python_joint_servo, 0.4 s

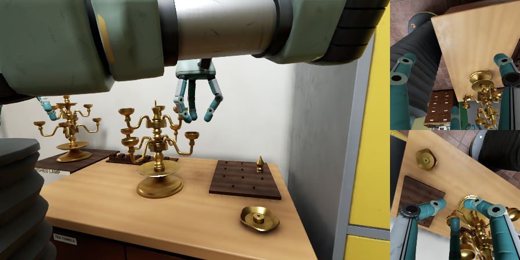R joints 114 82 -87 125 -126 140 100, 322 -409 1151, 1 0 -100, 31 95 0, 37, tips 0 -27 146, 23 13 146, -23 13 146. L joints 88 30 -64 106 -117 125 40, 429 72 1153, -14 -28 -95, 99 4 -15, 142, tips 0 82 147, 71 -41 147, -71 -41 147. Torso joints 430. Base. Camera -133 -395 1198, 98 -2 -18, -3 -100 -2
right.servo_j([1.984, 1.428, -1.525, 2.178, -2.201, 2.436, 1.748])
right.gripper.move(0.037)
right.move_thumb(0.000, -0.027, 0.146)
right.move_index(0.023, 0.013, 0.146)
right.move_middle(-0.023, 0.013, 0.146)
left.servo_j([1.544, 0.527, -1.112, 1.847, -2.035, 2.185, 0.697])
left.gripper.move(0.142)
left.move_thumb(0.000, 0.082, 0.147)
left.move_index(0.071, -0.041, 0.147)
left.move_middle(-0.071, -0.041, 0.147)
torso.move(0.430)
base.move(0.000, 0.000, 0.000)

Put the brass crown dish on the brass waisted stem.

right.servo_j([1.802, 1.719, -1.691, 2.164, -2.243, 2.062, 1.654])
right.gripper.move(0.038)
right.move_thumb(0.000, -0.027, 0.147)
right.move_index(0.024, 0.013, 0.146)
right.move_middle(-0.023, 0.014, 0.146)
left.servo_j([1.545, 0.527, -1.113, 1.846, -2.034, 2.186, 0.695])
base.move(0.000, 0.000, -0.001)
